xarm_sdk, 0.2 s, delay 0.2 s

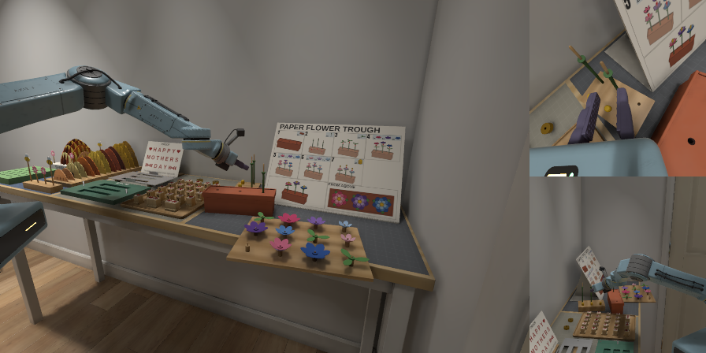R 747 235 897, 82 20 -54, 24 -97 1, 26. Camera 538 -556 1084, 33 91 -26, 94 -34 2
arm.set_servo_cartesian([747.2, 234.5, 897.4, 179.4, -57.5, 14.4])
arm.set_gripper_position(307)

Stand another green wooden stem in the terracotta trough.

arm.set_servo_cartesian([757.9, 236.4, 890.3, 179.5, -57.5, 14.3])
